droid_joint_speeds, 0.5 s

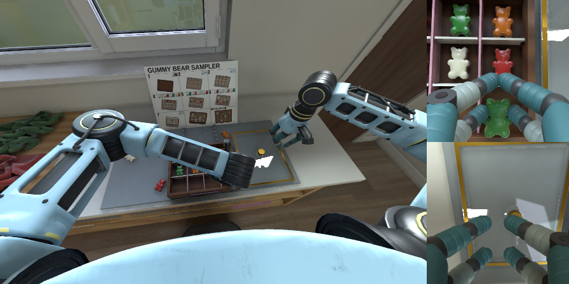R joints 63 75 -64 123 84 -94 -43, 394 -295 158, 0 0 -100, 0 100 0, 11, tips 19 -13 131, 19 14 131, -19 14 131, -19 -14 131. L joints 80 0 -102 112 -127 92 26, 336 -84 91, 41 -2 -91, 2 -100 2, 0, tips 19 7 131, 19 -6 131, -19 -17 131, -19 17 132. Torso joints 705. Base. Camera 124 -11 593, 56 -6 -83, -11 -99 0

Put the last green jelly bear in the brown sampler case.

[0.00, 0.00, 0.00, 0.00, 0.00, 0.00, 0.00, 0.90, 0.000, 0.000, 0.000, 0.000, 0.000, 0.000, 0.000, 0.000, 0.000, 0.000, 0.000, 0.000, 0.00, -0.02, 0.00, -0.02, 0.00, 0.01, 0.02, 1.00, 0.000, 0.000, 0.000, 0.000, 0.000, 0.000, 0.000, 0.000, 0.000, 0.000, 0.000, 0.000, 0.000, 0.000, 0.000, 0.000]
